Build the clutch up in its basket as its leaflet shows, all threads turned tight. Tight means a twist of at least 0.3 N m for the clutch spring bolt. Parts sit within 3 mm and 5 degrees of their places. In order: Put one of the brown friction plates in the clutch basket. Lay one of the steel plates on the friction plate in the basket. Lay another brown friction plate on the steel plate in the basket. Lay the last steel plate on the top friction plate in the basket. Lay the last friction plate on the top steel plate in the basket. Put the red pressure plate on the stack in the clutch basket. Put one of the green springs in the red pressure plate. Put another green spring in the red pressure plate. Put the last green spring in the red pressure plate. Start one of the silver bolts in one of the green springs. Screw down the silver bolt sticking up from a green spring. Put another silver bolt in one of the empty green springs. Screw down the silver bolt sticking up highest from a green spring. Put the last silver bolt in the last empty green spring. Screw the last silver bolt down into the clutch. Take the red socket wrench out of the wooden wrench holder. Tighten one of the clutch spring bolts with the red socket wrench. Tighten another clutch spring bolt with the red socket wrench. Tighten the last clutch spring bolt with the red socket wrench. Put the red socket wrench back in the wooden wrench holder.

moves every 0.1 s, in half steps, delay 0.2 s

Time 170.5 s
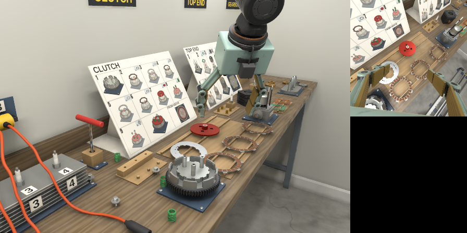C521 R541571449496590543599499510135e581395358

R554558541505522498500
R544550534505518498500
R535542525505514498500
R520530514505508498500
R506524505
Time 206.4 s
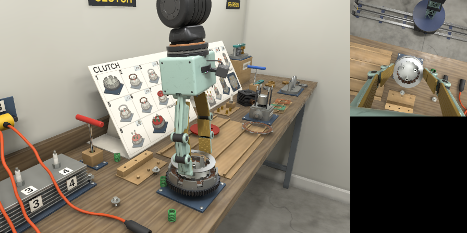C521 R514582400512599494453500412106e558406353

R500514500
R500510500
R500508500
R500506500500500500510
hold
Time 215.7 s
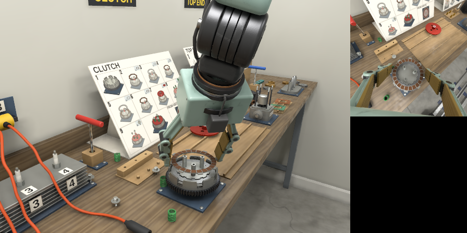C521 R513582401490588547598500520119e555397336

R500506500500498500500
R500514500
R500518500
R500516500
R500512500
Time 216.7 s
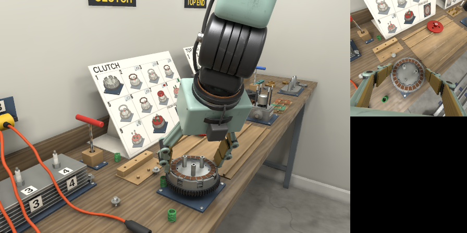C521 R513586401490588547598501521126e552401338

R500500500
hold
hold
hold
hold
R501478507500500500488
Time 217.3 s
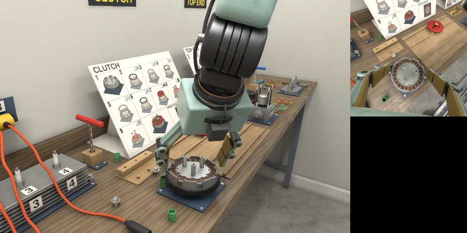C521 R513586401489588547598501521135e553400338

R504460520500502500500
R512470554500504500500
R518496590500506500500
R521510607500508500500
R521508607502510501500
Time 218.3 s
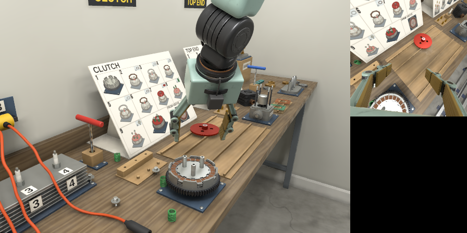C521 R520583438495588547599500511123e563404355

R522506609504508502500
R520506609504508502500
R520506609504510500500
R518506603504508500500
R516506594504506500500
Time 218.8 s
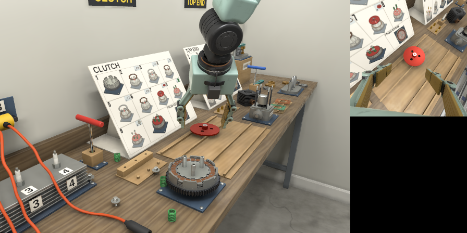C521 R526586467499588547600500503123e568414370

R515508576504506500500
R511510558504504500500
R506514534
R502516514
R499512502
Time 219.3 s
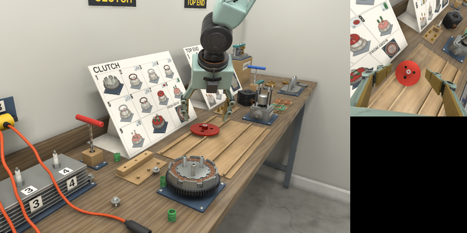C521 R530589487502588547600499497123e570424381

hold
R500502500
hold
hold
R500514500500502500496
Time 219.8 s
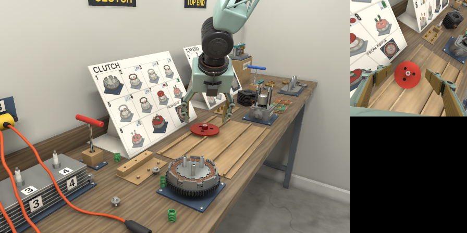C521 R530591487502587549600500498123e570426383

R500528500
R499532502502500501500
R500526500
R500518500
R500514500
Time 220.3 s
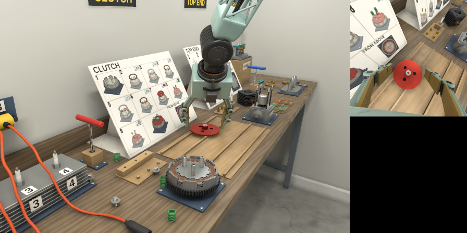C521 R530596487502587549600500497119e569430384

hold
hold
hold
R500500500500500500476
hold
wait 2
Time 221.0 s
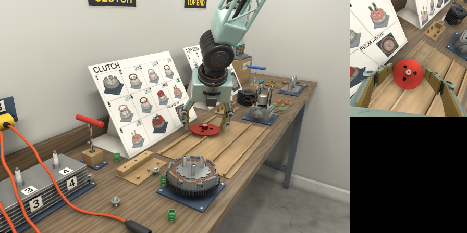C521 R530598487501587549600500497119e568431385

hold
hold
hold
hold
R496484485
R493470464500496500500
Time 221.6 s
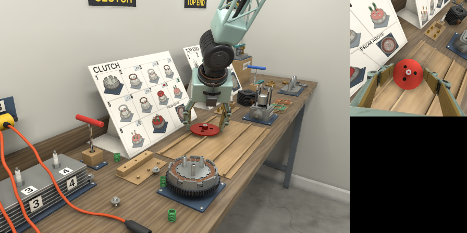C521 R530598487501587549600500497107e568431385

R487462432498490499500
R483466408498488499500
R481470394498486499500
R481470390496486498500
R483474390495486497500
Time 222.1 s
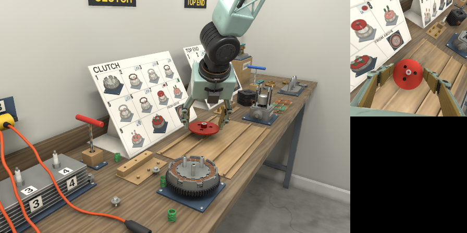C521 R527591475498587550600501503107e568421377

R483474390496486498500
R483474390496486498500
R484474391496488498500
R484474391495486497500
R482474392496486500500
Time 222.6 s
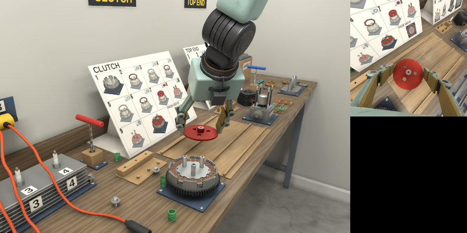C521 R521583446491586550599500517107e566406360

R482474392496486500500
R482474392496486498500
R485474400496486498500
R486480412496488498500
R489496433496490500500
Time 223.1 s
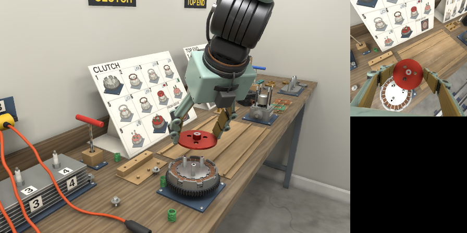C521 R515575417485587547595500530107e565394343

R491516454496494500500
R497526479
R499522493
R500514500
hold
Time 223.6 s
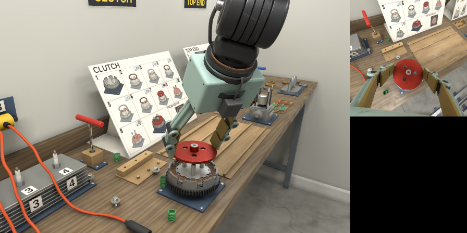C521 R513575401482588545593500537107e562392335

hold
R500500500
hold
hold
hold
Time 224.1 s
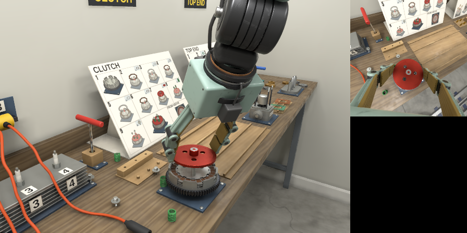C521 R513577401482588544593500537107e561393336

R500506500
R500514500502500501500
R500516500
R500512500502500501500
R500510500
R500514500
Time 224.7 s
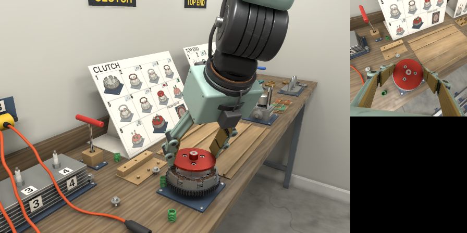C521 R513580401482587545593500537107e559395337

R501514498
R500512500
R500508500
R500506500500500500510
R500502500500500500507
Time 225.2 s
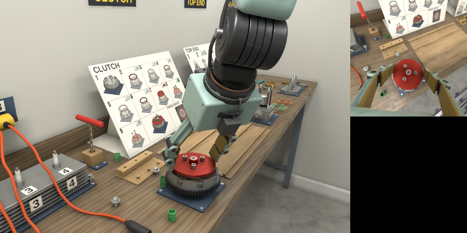C521 R513584401482587545593500537107e557397339

hold
hold
R500500500500500500508
hold
hold
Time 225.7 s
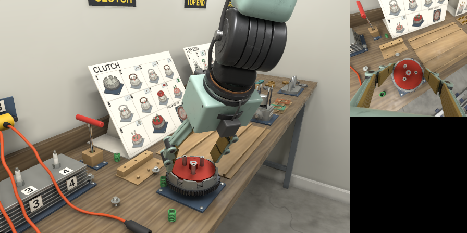C521 R513584401482587545593500537115e557398339

hold
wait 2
R500474500
R498448495500500500460
R489446466498496499460
R474470437495494497460
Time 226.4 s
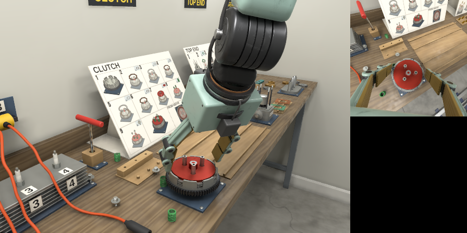C521 R513584401482587545593500537123e558397338

R463502414493492497460
R461522404493492497460
R463536410495492496460
R466540422495492497463
R477548450494494499500
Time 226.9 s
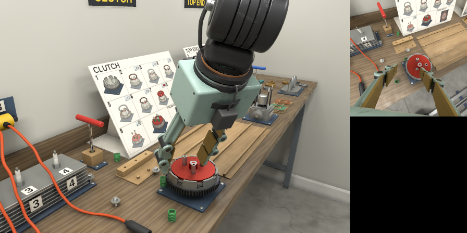C521 R506577383481589541591500541077e557391326

R490552478
R496542494
R498528499
R500514500
hold
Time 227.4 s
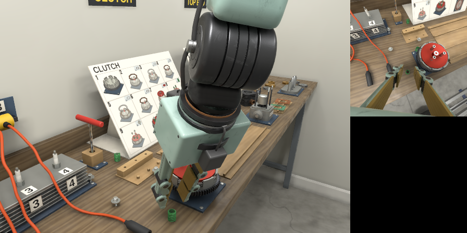C521 R501589372481590539590500545040e545399323

R500500500
hold
hold
R502512501500500500492
R501524503
